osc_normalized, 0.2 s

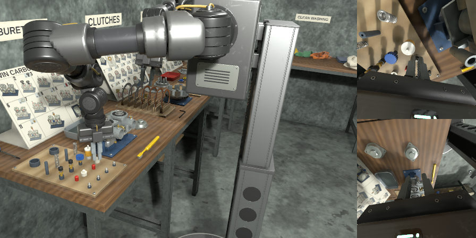R 379 -204 1049, 0 34 -94, -100 0 0, 28. L 426 175 883, 0 0 -100, -80 -60 0, 7. Base. Camera -20 986 1428, 18 -90 -40, -97 -23 6

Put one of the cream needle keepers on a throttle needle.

[0.000, 0.000, 0.000, 0.000, 0.000, 0.000, 0.50, 0.000, 0.000, 0.100, 0.003, -0.001, -0.011, 1.00, 0.000, 0.000, 0.000]
